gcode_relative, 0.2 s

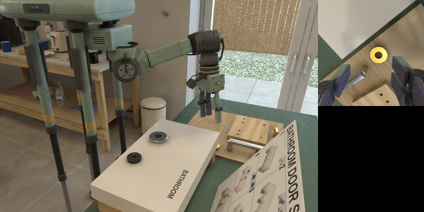R 647 -196 154, 14 -5 -99, -66 74 -13, 61. Base. Camera 710 -949 529, -29 86 -42, 95 32 -1

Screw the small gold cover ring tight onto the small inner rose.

G91 G1 X9.7 Y11.0 Z-27.5 A1.1 B5.0 C8.3 S60.6
